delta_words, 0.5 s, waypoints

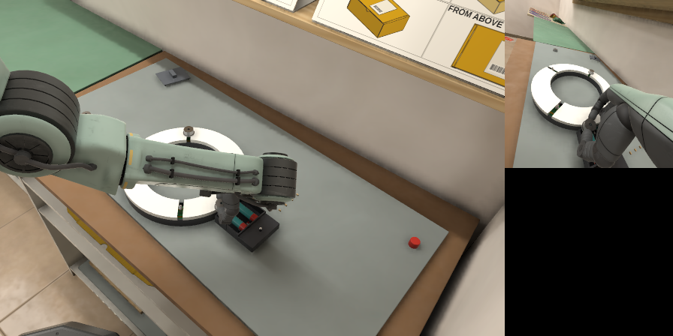R -32 681 537, -24 97 -3, -13 0 99, 12, tips 23 34 129, 23 76 131, 8 54 76, -13 52 68. Base. Camera 1510, 4 72 69, 100 -5 0

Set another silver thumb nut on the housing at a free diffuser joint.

R left 79 down 1 away 11 ccw 22 close 12t500507497i501493497m500499501r500500500 B500500500
